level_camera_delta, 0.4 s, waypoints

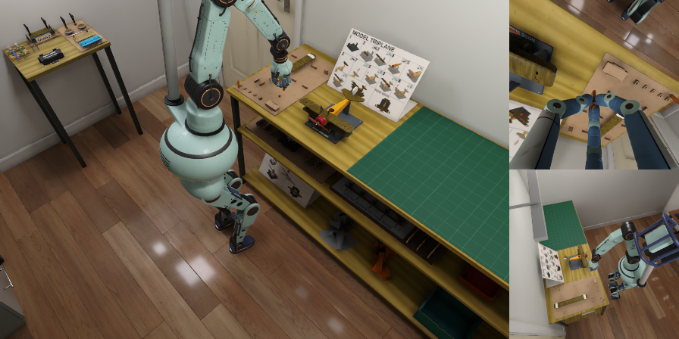R 84 1048 1368, 10 98 15, -65 -5 76, 5, tips 0 -11 146, 9 5 146, -9 5 146. Base. Camera 2016, -3 77 64, 100 4 0

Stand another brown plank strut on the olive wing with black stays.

R564486443505502489495t500505498i494496497m506497497
